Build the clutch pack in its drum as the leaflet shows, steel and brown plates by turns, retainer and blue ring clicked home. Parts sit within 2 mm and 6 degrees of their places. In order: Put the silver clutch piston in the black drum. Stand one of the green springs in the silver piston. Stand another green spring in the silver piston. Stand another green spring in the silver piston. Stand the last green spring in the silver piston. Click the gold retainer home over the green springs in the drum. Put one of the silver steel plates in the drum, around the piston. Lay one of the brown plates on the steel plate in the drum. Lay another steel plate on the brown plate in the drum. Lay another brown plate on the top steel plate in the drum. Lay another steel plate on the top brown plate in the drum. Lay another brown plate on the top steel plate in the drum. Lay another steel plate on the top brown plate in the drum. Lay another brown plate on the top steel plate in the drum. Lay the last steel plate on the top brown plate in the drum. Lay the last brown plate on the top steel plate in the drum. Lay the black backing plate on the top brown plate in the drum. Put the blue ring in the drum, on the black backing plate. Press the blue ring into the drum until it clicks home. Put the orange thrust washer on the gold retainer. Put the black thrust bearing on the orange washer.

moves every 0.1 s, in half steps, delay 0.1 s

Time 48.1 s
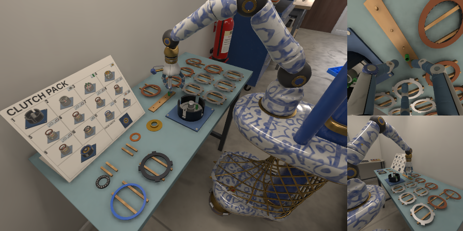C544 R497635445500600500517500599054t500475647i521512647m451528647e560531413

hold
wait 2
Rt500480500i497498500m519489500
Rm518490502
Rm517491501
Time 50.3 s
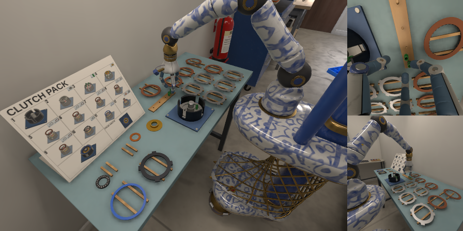C544 R496633446500600500471500596042t500455647i518511647m482511647e561530417

R496502502500474500500
R498504502500484500500
R498502500500492500500
hold
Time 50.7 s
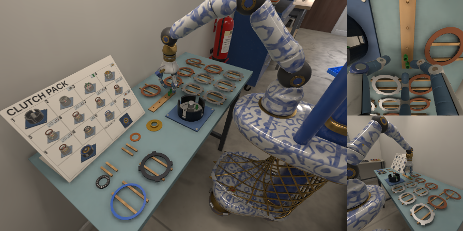C544 R495633446500600500458500591042t500455647i518511647m482511647e560531418

hold
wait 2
Rt500520500i503502500m486508500
Rm483509501
Rm482510501
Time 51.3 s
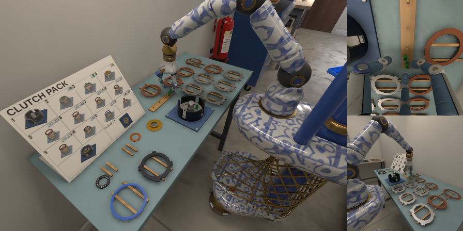C544 R495633446500600500458500591041t500470647i520512647m473516647e560531418

Rm482510500
Rm484509499
hold
hold
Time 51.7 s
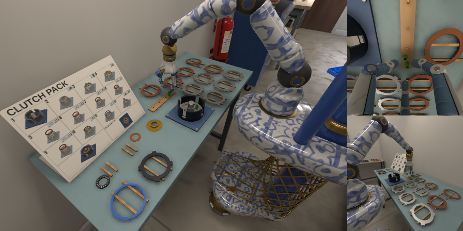C544 R495633446500600500458500591052t500475647i521512647m454526647e560531418

hold
hold
R500510500
R500520500
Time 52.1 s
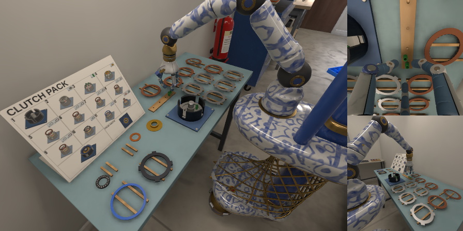C544 R495634446500600500458500591054t500475647i521512647m452528647e560531418

R498530502
R498532502
R500528500
R500518500
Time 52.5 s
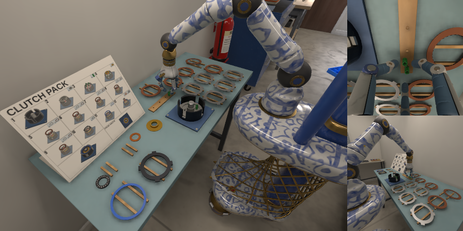C544 R495640446500600500458500591054t500475647i521512647m452528647e558534419

R500508500
hold
hold
hold
hold
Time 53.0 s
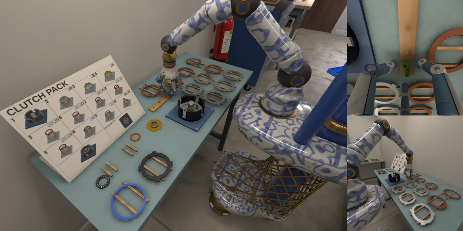C544 R495641446500600500458500591054t500475647i521512647m452528647e557534419

Rt500511500i490494500
hold
hold
hold
Rt500502500i498498499
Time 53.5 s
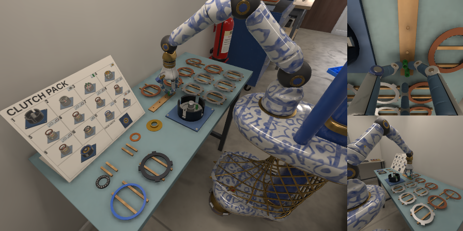C544 R495641446500600500458500591041t500485647i513508647m452528647e557534419

Rt500503499i497498498
Rt500505498i497497497
Ri497496497
Rt500505497
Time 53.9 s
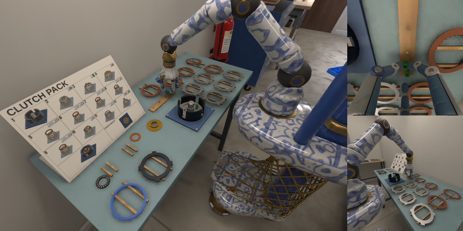C544 R495641446500600500458500591039t500487647i511508646m452528647e557534419

Ri498494498
hold
hold
R500472500
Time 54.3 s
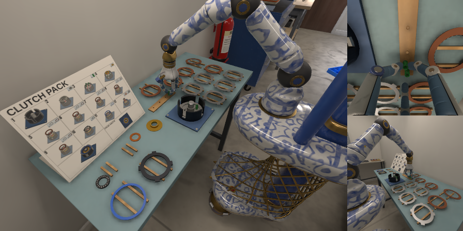C544 R495641446500600500458500591039t500487646i512508646m452528647e557534419

R500446500
R502448498500492500500
R502464496500482498500
R503472492500472498500
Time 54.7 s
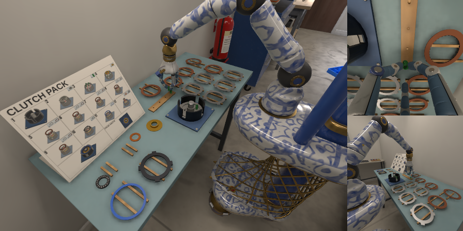C544 R495632446500600500453500588039t500487646i512507646m452528647e561531418

R507476487500464500500
R508478481500460500500
R508478479500460500500
R510482477500460500500
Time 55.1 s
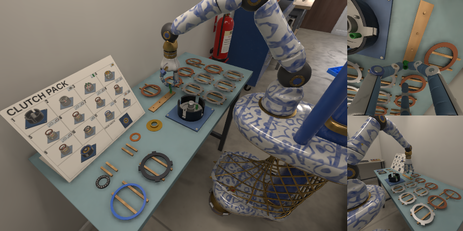C544 R497627442500600500430500571039t500487646i512507646m452528647e565527418

R512484475500462500500
R512486475500462498500
R512486475500460498500
R512490473500460500500
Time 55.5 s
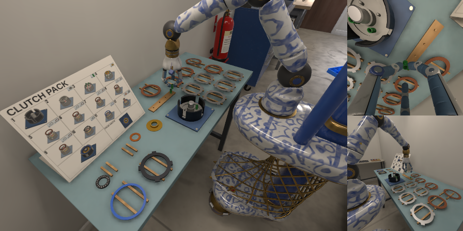C544 R499624437500600500412500548039t500487646i512507646m452528647e568524417

R512490473500462500500
R511492471500462498500
R512492473500460498500
R514494473498460500500
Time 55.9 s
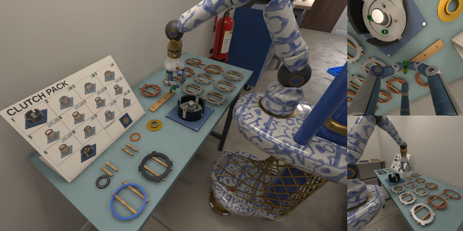C544 R502622431500600501402500521039t500487646i512507646m452528647e572522416

R511496471498462500500
R511498471500462500500
R511498471500460500500
R514498473500460498500
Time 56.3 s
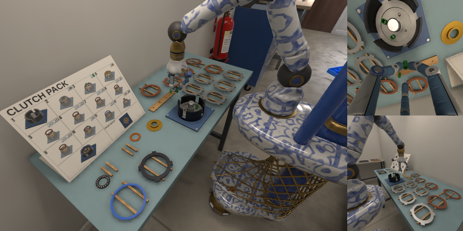C544 R504622425500600500400500491039t500487646i512507646m452528647e575520415

R514498473500462498500
R511502471500462500500
R511502471498460500500
R513504471498460500500
